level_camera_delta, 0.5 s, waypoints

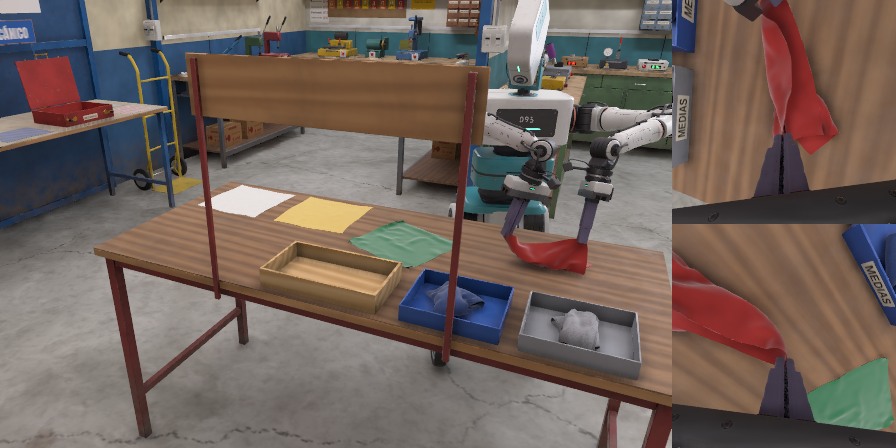R 503 629 1425, -26 96 2, -94 -25 -22, 2. L 704 629 1375, -17 96 -23, 15 25 96, 2. Base. Camera 1523, 0 39 92, 100 0 0

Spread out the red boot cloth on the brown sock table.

R502451505498468489503 L511451518503490498503 B500500500
